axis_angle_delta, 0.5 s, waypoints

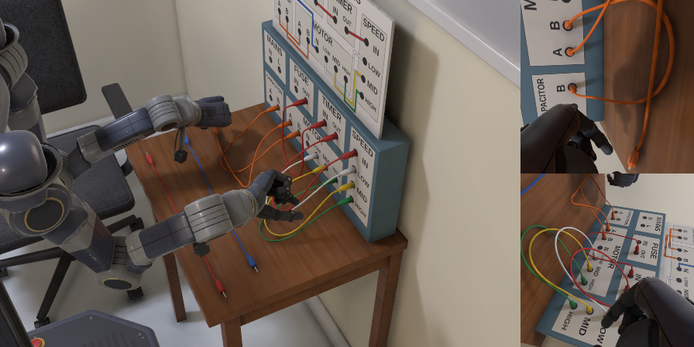R 534 -259 180, 81 -23 -53, 28 96 0, 11, tips 15 28 125, 16 65 125, 6 44 74, -10 40 66, -21 39 59. L 545 225 42, 23 70 -67, -95 32 0, 11, tips 15 -29 124, 15 -65 126, 6 -44 74, -10 -40 66, -22 -39 60. Base. Camera 137 -1064 1120, 27 67 -69, 91 -41 -3

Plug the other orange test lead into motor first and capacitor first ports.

right position: 0.0 0.0 0.0; gripper: 1.1; thumb: 0.0 0.0 0.0; index: 0.0 0.0 -0.1; middle: 0.0 0.0 0.0; ring: 0.0 0.0 0.0; little: 0.0 0.0 0.0
left position: 0.0 0.0 -3.2; rotation: 0.89 -0.44 0.05 2.2; gripper: 1.1; thumb: 0.0 0.0 0.1; index: 0.0 0.0 0.0; middle: 0.0 0.0 0.0; ring: 0.0 0.0 0.0; little: 0.0 0.0 0.0
